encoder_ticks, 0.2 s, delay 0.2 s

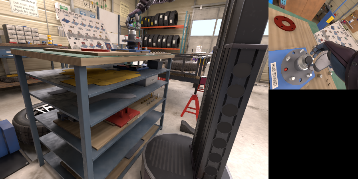R joints 80 64 -107 125 38 -47 58, 439 -169 1028, 0 0 -100, 91 41 0, 29, tips 12 18 104, 20 62 106, 5 58 105, -8 35 49, -18 34 44. Torso joints 823. Base. Camera 131 707 891, 28 -91 -30, -95 -31 5
2961,2775,827,3469,2481,1515,2705,29,12,18,104,20,62,106,5,58,105,-8,35,49,-18,34,44,823,0,0,2048

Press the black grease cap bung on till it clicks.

2969,2779,830,3477,2493,1508,2699,9,13,28,104,20,51,106,6,49,105,-8,34,56,-17,32,50,823,0,0,2048
